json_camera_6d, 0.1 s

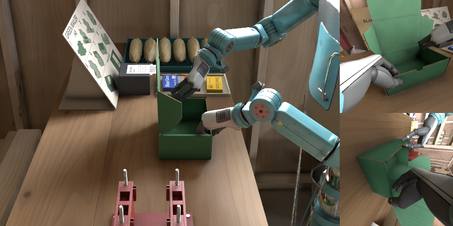R 14 -57 1511, -76 51 40, -9 53 -84, 26, tips 14 26 124, 21 68 126, 4 67 125. L 115 55 1368, -9 47 88, 100 4 8, 0, tips 15 -42 124, 21 -53 125, 4 -54 125. Base. Camera 772, 0 -88 -48
{"right": {"position": [0.014, -0.057, 1.511], "rotation": [0.646, 0.674, 0.358, -0.086, 0.531, -0.843], "gripper": 0.026, "thumb": [0.014, 0.026, 0.124], "index": [0.021, 0.068, 0.126], "middle": [0.004, 0.067, 0.125]}, "left": {"position": [0.115, 0.055, 1.368], "rotation": [-0.005, -0.880, 0.475, 0.996, 0.040, 0.085], "gripper": 0.000, "thumb": [0.015, -0.042, 0.124], "index": [0.021, -0.053, 0.125], "middle": [0.004, -0.054, 0.125]}, "base": [0.000, 0.000, 0.000]}

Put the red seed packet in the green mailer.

{"right": {"position": [0.028, -0.069, 1.509], "rotation": [0.677, 0.705, 0.210, -0.219, 0.466, -0.857], "gripper": 0.031, "thumb": [0.015, 0.023, 0.124], "index": [0.021, 0.069, 0.125], "middle": [0.004, 0.070, 0.125]}, "left": {"position": [0.115, 0.055, 1.368], "rotation": [-0.005, -0.880, 0.474, 0.996, 0.040, 0.085], "gripper": 0.000, "thumb": [0.018, -0.067, 0.112], "index": [0.020, -0.038, 0.117], "middle": [0.005, -0.044, 0.120]}, "base": [0.000, 0.000, 0.000]}
